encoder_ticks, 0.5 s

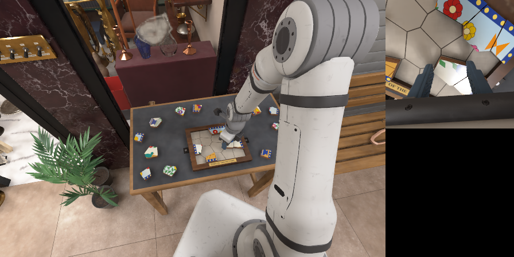R joints -32 34 129 0 17 -43, 405 211 37, 1 0 -100, 96 -26 1, 50. Torso joints 501. Base. Head 26 57. Camera -13 181 739, 49 24 -84, 44 -90 0
1689,2435,3510,2043,2243,1562,50,501,0,0,2048,2348,2692

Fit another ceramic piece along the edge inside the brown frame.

1689,2417,3512,2044,2258,1560,65,501,0,0,2048,2346,2692
